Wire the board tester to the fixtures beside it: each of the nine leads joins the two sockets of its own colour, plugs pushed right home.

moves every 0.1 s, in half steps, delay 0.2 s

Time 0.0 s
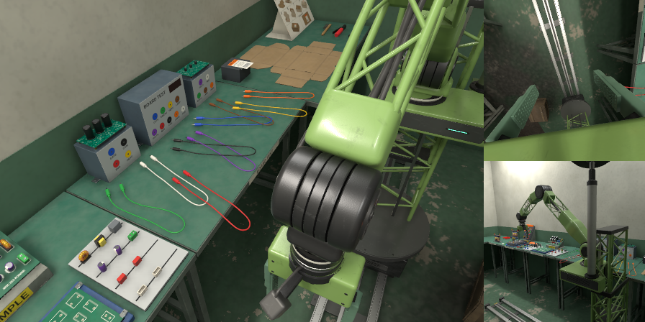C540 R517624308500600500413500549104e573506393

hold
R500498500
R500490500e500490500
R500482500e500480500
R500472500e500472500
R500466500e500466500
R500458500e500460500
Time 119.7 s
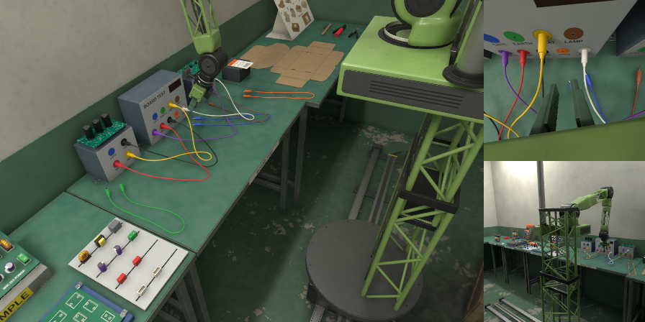C540 R440678539451587511520499598023e459510541

R513514499500492500500
R504504500
hold
R500500500
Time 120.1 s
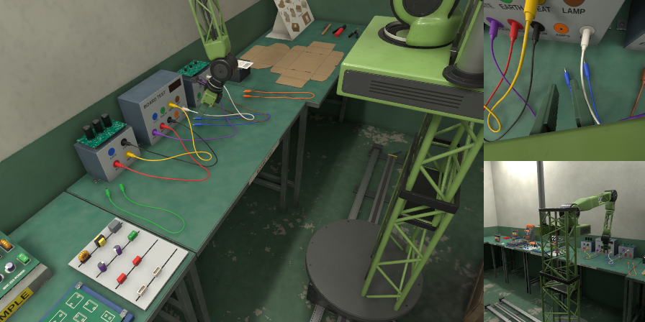C540 R445683539450586505509499600023e460515546

hold
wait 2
R497500499
hold
hold
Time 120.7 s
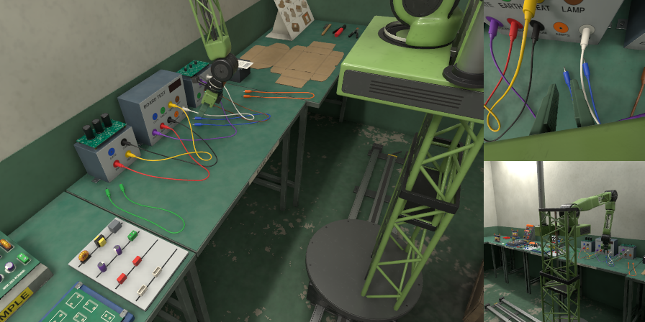C540 R445683539450586505510500600023e460515546

hold
R507506496499496498500
R512514493499492498500
R503530496
R485546501500498500500
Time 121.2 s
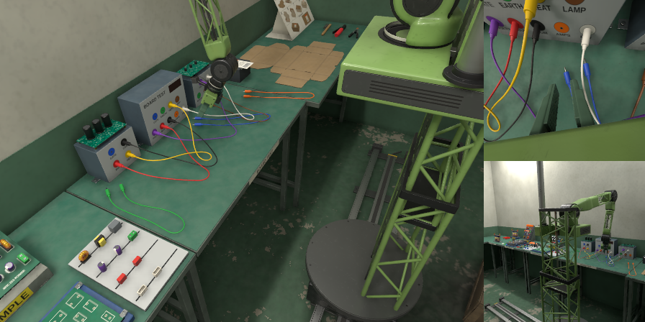C540 R446684538450587504508500600023e461516547

R474554507
R474548514500500500495
R482534512
R489520504
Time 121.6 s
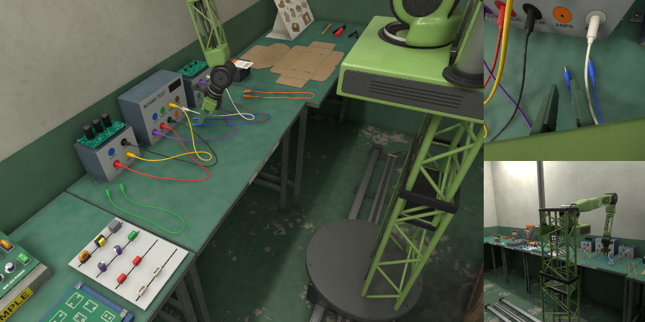C540 R442695539451587503506500600022e459526547

R496508500
hold
R500500500500500500483
hold
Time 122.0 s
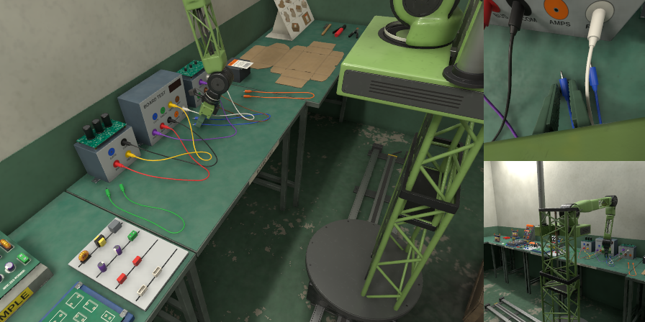C540 R440697540450587503506500600018e458528547

hold
hold
hold
hold
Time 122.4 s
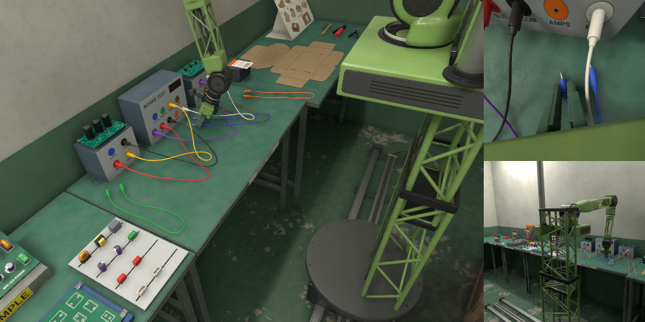C540 R440697540450587503506500600012e458528547

R508488498
R515472494
R521444484500502500500
R522422474500506500500
R518408470500510500500
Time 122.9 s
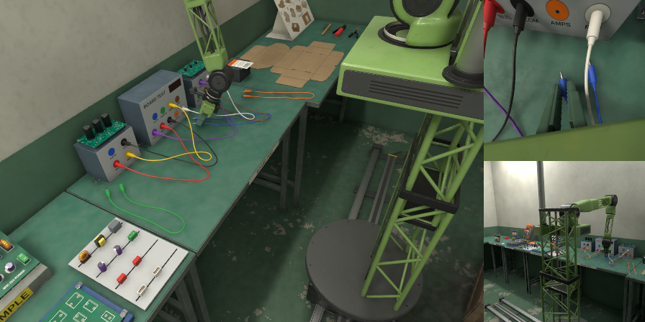C540 R443691538450587503506500600012e459522546

R507408467500514500500
R483424461500518500500
R457446455502520499500
R431474453502524499500
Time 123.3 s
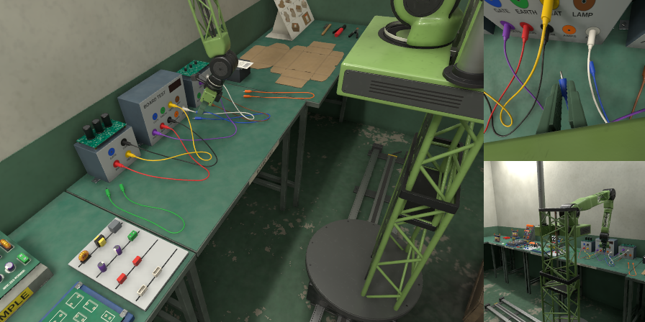C540 R445674532451587507515500599012e458504536

R413494454500526500500
R405508456500526500500
R405512461500526500500
R418510467500522500500
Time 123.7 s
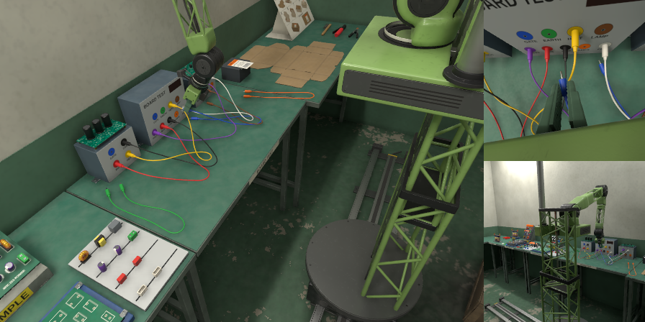C540 R430669522453587516532500595012e449500513

R436508476500518500500
R462506484500512500500
R482504492
R492500498501502502500
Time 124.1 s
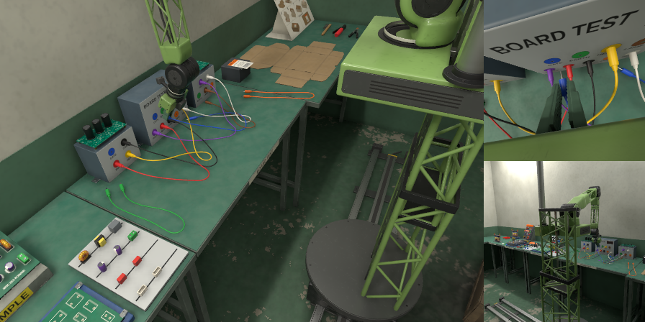C540 R413672516456587523546500589012e444501500

hold
R500500500
hold
hold
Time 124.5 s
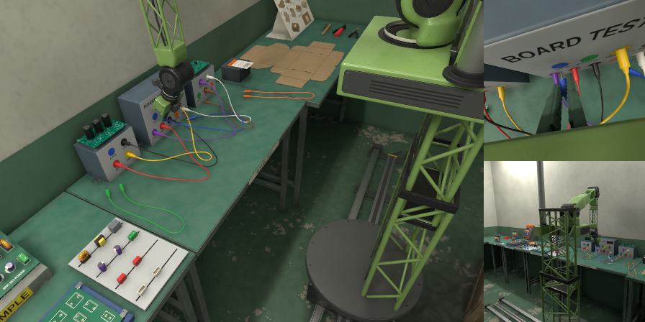C540 R412672515456587524548500588012e444502499

hold
R495498503
R490498508
R487500509
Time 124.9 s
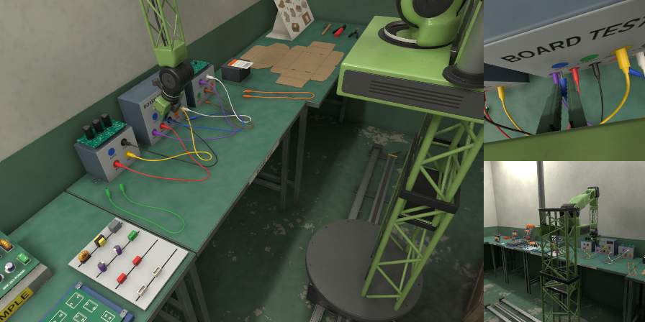C540 R412672515456587524548500588012e444501499

R486500508
R484500509
R482498510
R481500511
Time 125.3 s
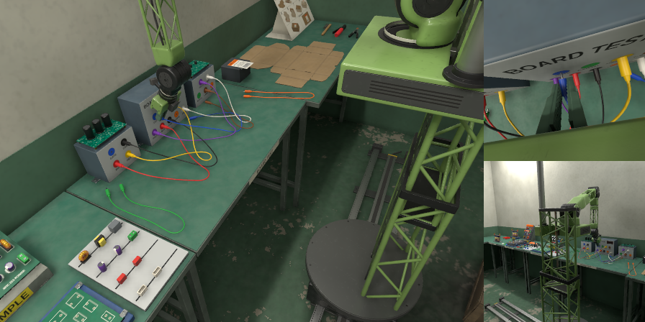C540 R408672518457587524548500588012e444502500

R481500511
hold
hold
hold
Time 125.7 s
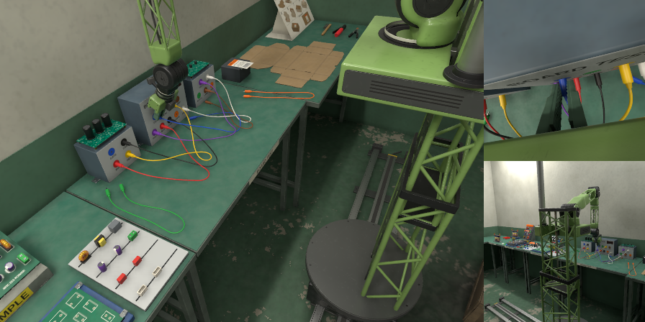C540 R407672518457587524548500588012e444502501

R493500504
R498500501501500502510
R500500500501500502507
hold
hold
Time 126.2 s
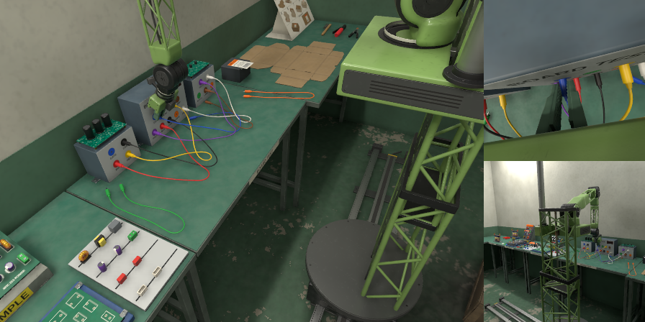C540 R407672518457587524548500588022e444501501

R502498499
R508488498
R515478499
R531474510501502502500
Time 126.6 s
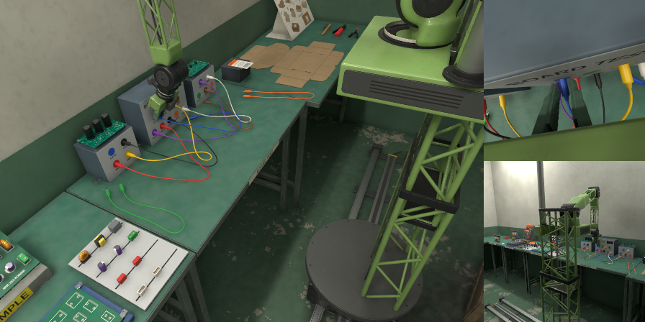C540 R407671518457587524548500588019e444501500

R545478528
R559488550501504502500
R571500566502506504503
R575506575502506504500
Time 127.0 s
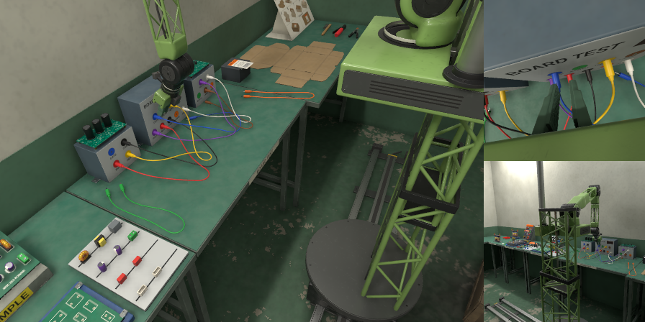C540 R417666524456586525549500587019e448496507

R575506578502504504500
R575506578502506504500
R572508577502506504500
R572510577504506503500
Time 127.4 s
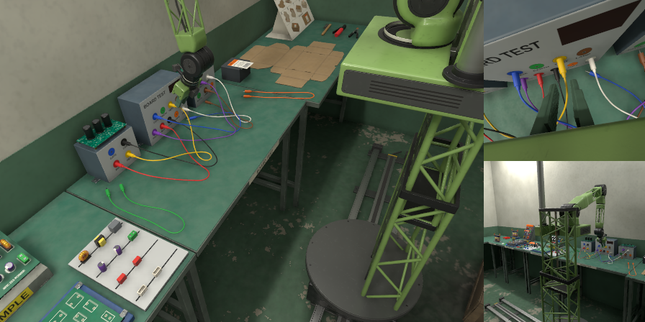C540 R431667538455585528552500585022e454499526

R573510579505506504500
R573510579503506505500
R569510576502504504500
R561506565501504502500
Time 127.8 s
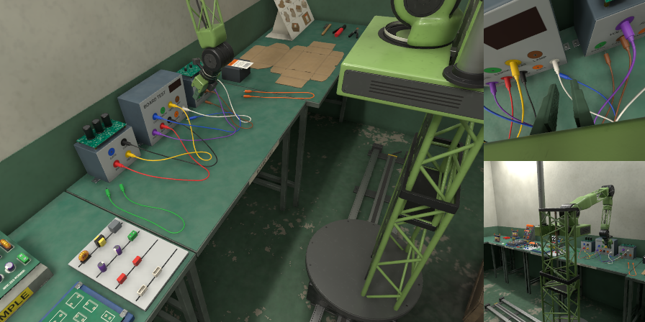C540 R449669557453582532556500583022e464503546

R546504550501504502500
R528504530
R514502517501502502500
hold
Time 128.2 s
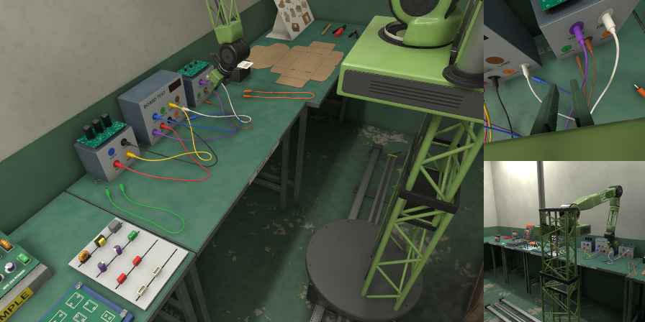C540 R459671568453581534558500581022e473505560

R501500502
hold
hold
R496504489505504504503
R491510480509506509500
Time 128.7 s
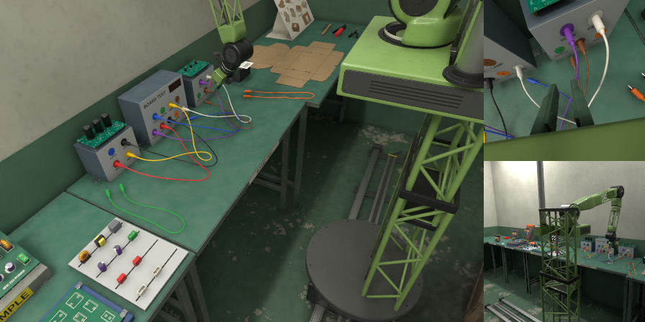C540 R460671569453581534559500581022e474506561

R480524488507504508500
R471538509503502505500
R463558527
R457570533
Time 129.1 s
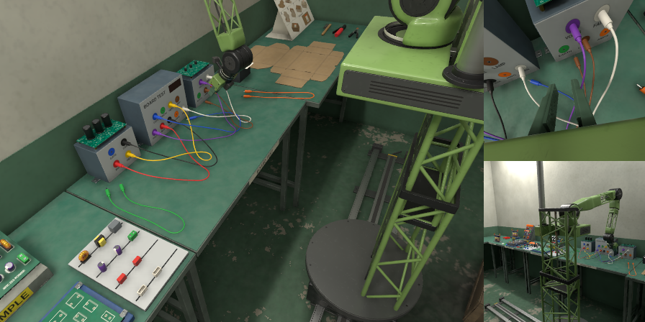C540 R456675568450577539561500579025e469514557

R463558527
R476536522
R491522521
R503516526
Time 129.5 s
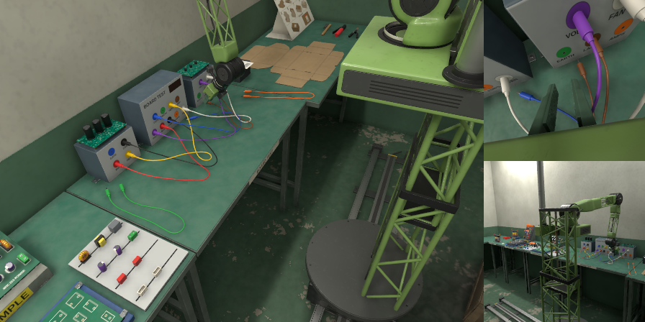C540 R448688574450577539561500579025e467525559

R510518538
R514522547
R512520539
R508510523
